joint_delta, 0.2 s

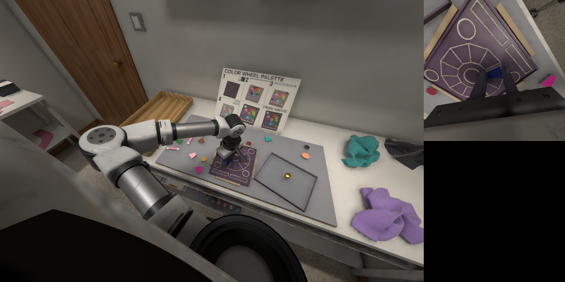R joints -84 98 98 128 89 79 70, 594 136 805, 0 0 -100, -92 40 0, 32. Torso joints 572. Base. Camera 239 36 1360, 59 30 -75, 46 -89 0

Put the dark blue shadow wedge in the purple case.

R501498504500504498499494
